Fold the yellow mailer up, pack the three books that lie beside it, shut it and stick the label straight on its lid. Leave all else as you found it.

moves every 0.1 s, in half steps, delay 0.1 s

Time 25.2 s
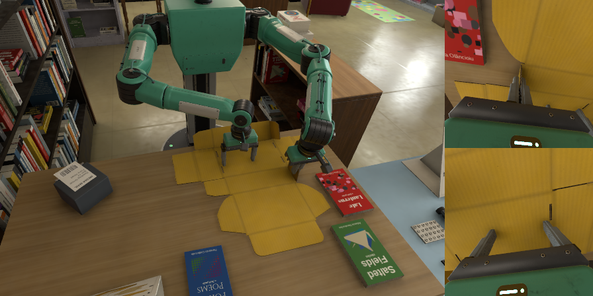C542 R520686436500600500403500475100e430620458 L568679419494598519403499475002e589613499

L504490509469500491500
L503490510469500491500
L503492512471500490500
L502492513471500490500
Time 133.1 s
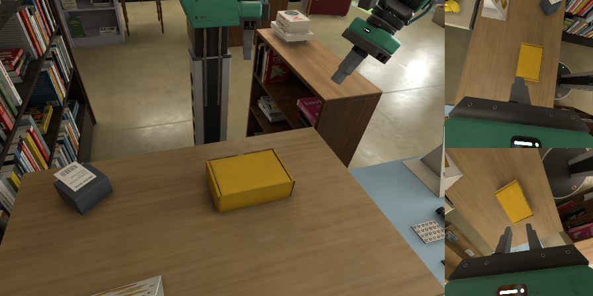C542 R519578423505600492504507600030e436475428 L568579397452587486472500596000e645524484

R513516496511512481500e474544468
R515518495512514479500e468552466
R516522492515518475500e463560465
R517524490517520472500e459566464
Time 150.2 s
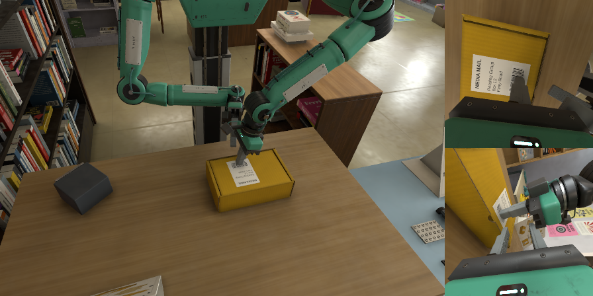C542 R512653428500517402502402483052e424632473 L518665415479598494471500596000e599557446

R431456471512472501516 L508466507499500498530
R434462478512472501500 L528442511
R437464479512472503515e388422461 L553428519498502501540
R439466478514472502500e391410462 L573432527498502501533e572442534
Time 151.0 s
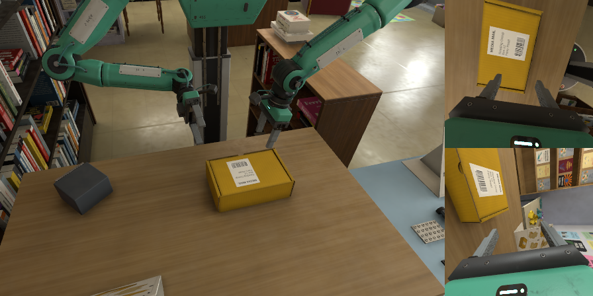C542 R488639418535534413513406468090e378603460 L539643423480598494471500596082e619539456

L584464537e581494576
L553478523e548502550
L518494509e514502515
hold
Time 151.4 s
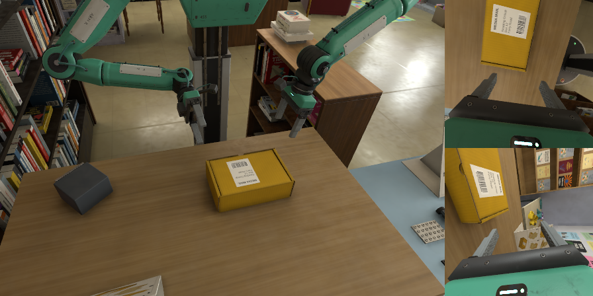C542 R488639419534534413513406468090e378603460 L554637429480598494471500596090e635536470

hold
hold
hold
R501498506
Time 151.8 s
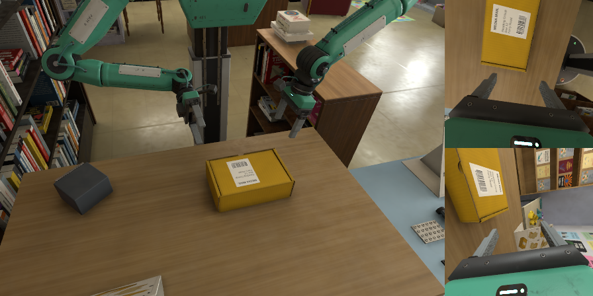C542 R488639418534534413513406468090e378603460 L553637428480598494471500596090e635536470

R501498506 L502500504
L502500504
hold
hold
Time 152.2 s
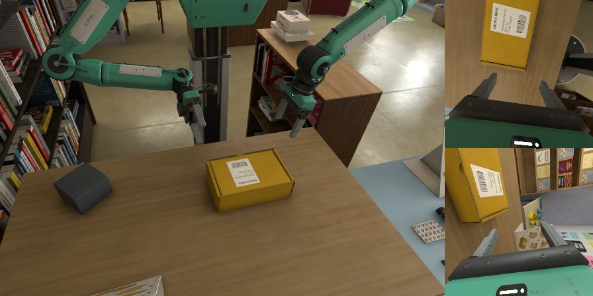C542 R488639419534534413513406468090e378603460 L554638428480598494471500596090e635536470

hold
hold
hold
hold
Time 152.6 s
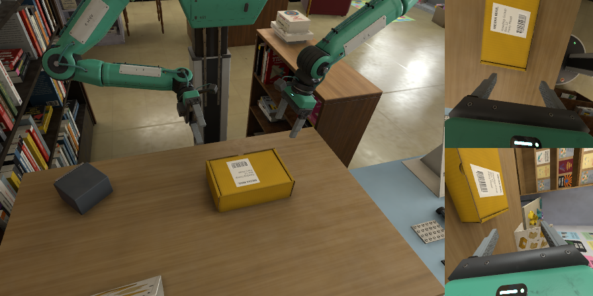C542 R488639419534534413513406468090e378603460 L554638428480598494471500596090e635536470

hold
hold
hold
hold
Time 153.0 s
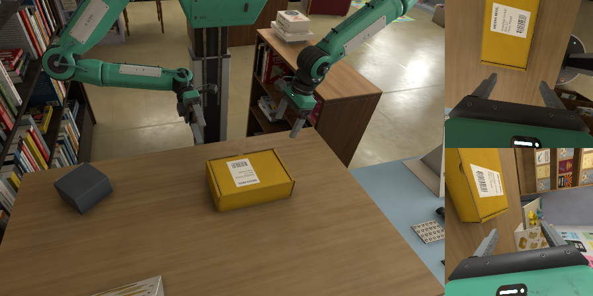C542 R488639419534534413513406468090e378603460 L554638428480598494471500596090e635536470

done
